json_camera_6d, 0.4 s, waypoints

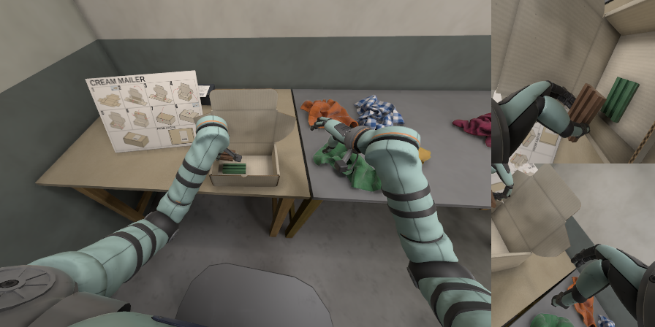R 231 -76 509, -6 21 98, -34 -92 18, 68, tips 13 -1 104, 18 79 106, 3 80 105. L -91 -40 593, -25 56 79, -22 76 -61, 40, tips 12 -12 105, 18 -65 105, 4 -65 106. Base. Head 10 44. Camera 552, -3 -60 -80
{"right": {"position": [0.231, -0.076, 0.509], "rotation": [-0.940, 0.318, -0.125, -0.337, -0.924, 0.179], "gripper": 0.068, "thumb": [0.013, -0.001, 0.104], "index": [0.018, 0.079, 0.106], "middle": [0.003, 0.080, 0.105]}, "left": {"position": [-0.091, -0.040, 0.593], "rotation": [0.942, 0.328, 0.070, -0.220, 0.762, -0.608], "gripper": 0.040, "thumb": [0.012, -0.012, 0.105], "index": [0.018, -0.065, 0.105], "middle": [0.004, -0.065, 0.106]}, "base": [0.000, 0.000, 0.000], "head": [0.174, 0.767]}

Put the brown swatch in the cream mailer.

{"right": {"position": [0.231, -0.076, 0.509], "rotation": [-0.940, 0.319, -0.125, -0.337, -0.924, 0.179], "gripper": 0.068, "thumb": [0.013, -0.001, 0.104], "index": [0.018, 0.080, 0.106], "middle": [0.003, 0.080, 0.105]}, "left": {"position": [0.001, -0.018, 0.621], "rotation": [0.966, 0.208, 0.152, -0.073, 0.788, -0.612], "gripper": 0.025, "thumb": [0.014, -0.034, 0.101], "index": [0.017, -0.054, 0.103], "middle": [0.004, -0.055, 0.104]}, "base": [0.000, 0.000, 0.000], "head": [0.174, 0.767]}
